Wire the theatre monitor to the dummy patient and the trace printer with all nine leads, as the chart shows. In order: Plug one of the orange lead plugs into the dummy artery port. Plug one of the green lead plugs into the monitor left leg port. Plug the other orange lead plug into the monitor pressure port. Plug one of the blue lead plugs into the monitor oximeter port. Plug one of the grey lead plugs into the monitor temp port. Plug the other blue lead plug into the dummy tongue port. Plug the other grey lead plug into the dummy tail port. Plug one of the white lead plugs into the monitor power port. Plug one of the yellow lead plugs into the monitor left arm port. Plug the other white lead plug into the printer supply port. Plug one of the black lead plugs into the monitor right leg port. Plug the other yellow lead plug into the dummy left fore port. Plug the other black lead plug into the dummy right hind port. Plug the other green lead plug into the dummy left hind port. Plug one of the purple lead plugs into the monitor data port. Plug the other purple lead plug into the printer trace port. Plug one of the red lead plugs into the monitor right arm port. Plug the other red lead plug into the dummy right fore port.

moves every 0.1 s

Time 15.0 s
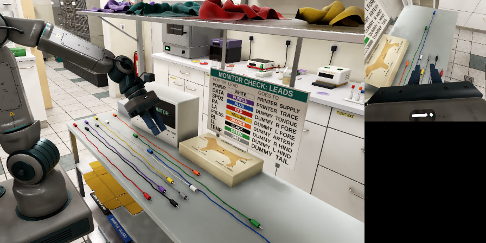C524 R484596440554577468449500414025e376517428

R500521500e500522500
R500520500e500522500
R500521500e500522500
R500521500e500522500
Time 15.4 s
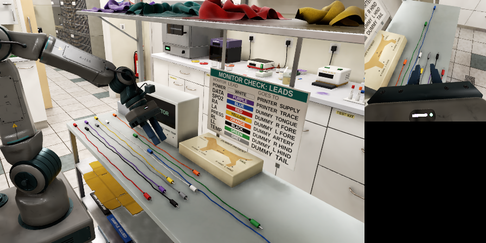C524 R484605440554577468449500414025e376526428

R500522500e500522500
R500521500e500522500
R500522500e500522500
R500519500e499522500
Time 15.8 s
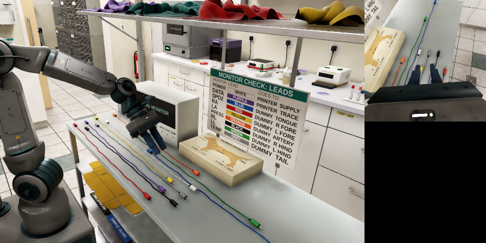C524 R484614440554577468449500414025e376534428

R500514500e498520500
R500507500e498513500
hold
hold
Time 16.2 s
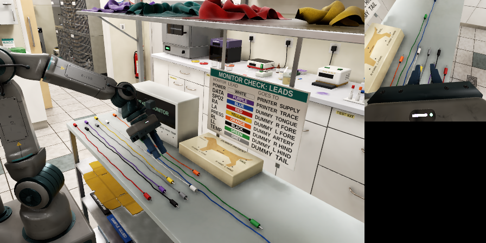C524 R484616440555577468449500414025e375540428

R502501501
R510506505
R520512509500500499503
R532521514499499498500
